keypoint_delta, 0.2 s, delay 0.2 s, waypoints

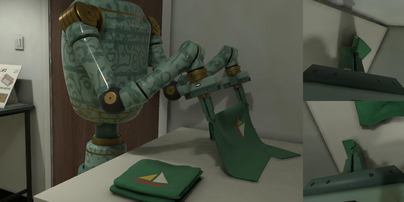R 195 201 1042, 33 93 -18, -82 37 44, 4. L 399 202 1416, 33 93 -17, 82 -37 -44, 5. Base. Camera 1165, 0 15 99, 100 -3 0

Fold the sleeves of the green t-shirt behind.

R492505505496502501488504505 L492505505497502501489504505 B500500500
